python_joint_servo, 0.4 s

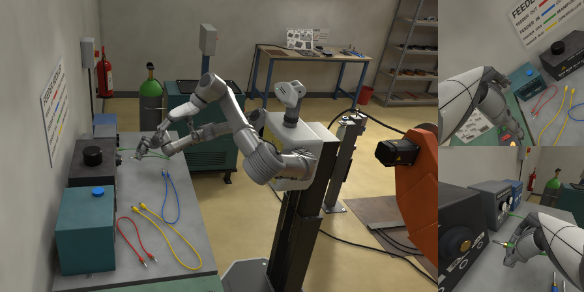R joints 35 49 -39 101 13 -97 132, 710 -417 984, 49 5 -87, 11 -99 1, 2, tips 18 38 122, 19 62 124, 7 49 68, -11 47 60. L joints 105 64 -57 117 89 -98 76, 579 142 1406, 0 0 -100, -100 0 0, 104, tips 9 10 133, 25 -112 135, 6 -113 135, -11 -113 131. Torso joints 793. Base. Camera 764 1283 2019, -25 -84 -48, -97 24 9
right.servo_j([0.610, 0.860, -0.683, 1.763, 0.233, -1.692, 2.302])
right.gripper.move(0.002)
right.move_thumb(0.018, 0.038, 0.122)
right.move_index(0.019, 0.062, 0.124)
right.move_middle(0.007, 0.049, 0.068)
right.move_ring(-0.011, 0.047, 0.060)
left.servo_j([1.840, 1.116, -0.996, 2.044, 1.546, -1.719, 1.335])
left.gripper.move(0.104)
left.move_thumb(0.009, 0.010, 0.133)
left.move_index(0.025, -0.112, 0.135)
left.move_middle(0.006, -0.113, 0.135)
left.move_ring(-0.011, -0.113, 0.131)
torso.move(0.793)
base.move(0.000, 0.000, 0.000)

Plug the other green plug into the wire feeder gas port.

right.servo_j([0.655, 0.730, -0.749, 1.489, 0.184, -1.644, 2.394])
right.gripper.move(0.000)
right.move_thumb(0.020, 0.062, 0.112)
right.move_index(0.024, 0.038, 0.109)
left.servo_j([1.840, 1.117, -0.995, 2.046, 1.547, -1.719, 1.336])
